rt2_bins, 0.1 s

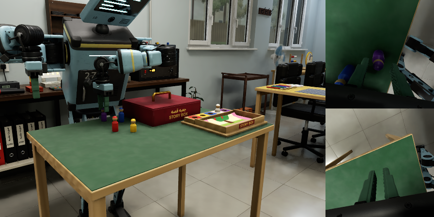R 470 -364 172, 0 1 -100, -100 -1 0, 15. L 334 -73 61, -1 0 -100, -98 -18 1, 43. Base. Camera 1509 -438 343, -84 49 -23, 50 86 1

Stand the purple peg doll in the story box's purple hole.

0 128 128 128 128 128 128 221 128 128 123 128 128 128 156 128 128 128
